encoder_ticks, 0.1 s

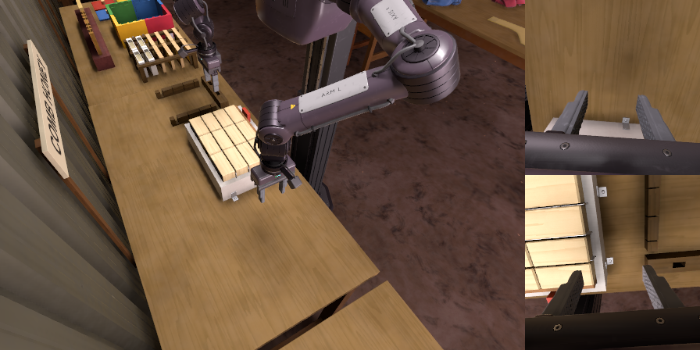R joints 82 66 -123 133 -60 -29 -23, 255 -233 214, 0 0 -100, -11 -99 0, 70. L joints 87 67 -122 111 -57 -14 35, 367 311 197, 0 0 -100, 99 -11 0, 57. Torso joints 931. Base. Camera 683 703 908, -37 -51 -78, -82 58 1
2984,2797,646,3563,1363,1721,1785,70,3035,2806,662,3315,1395,1894,2447,57,931,0,0,2048

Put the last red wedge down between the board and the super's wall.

3019,2933,650,3548,1354,1767,1641,70,3035,2805,662,3314,1395,1895,2447,57,931,0,0,2048
